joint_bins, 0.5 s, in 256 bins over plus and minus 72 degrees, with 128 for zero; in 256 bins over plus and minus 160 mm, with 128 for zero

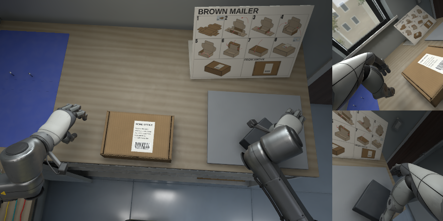R joints 22 51 -23 109 21 -94 74, 625 -458 1035, 0 0 -100, 73 -68 0, 104, tips 6 -29 124, 25 130 123, 7 131 123, -11 132 119. L joints 43 62 -66 131 16 -65 74, 590 174 1069, 20 -6 -98, -94 26 -21, 45, tips 14 -20 134, 25 -81 135, 6 -82 136, -11 -82 131. Torso joints 872. Base. Camera 378 -117 1882, 33 2 -94, 6 -100 0

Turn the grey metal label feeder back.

123 122 123 117 119 142 129 255 128 128 128 128 128 128 128 128 128 128 128 128 128 128 128 128 128 128 128 111 128 128 128 128 128 128 128 128 128 128 128 128 128 128 128 128
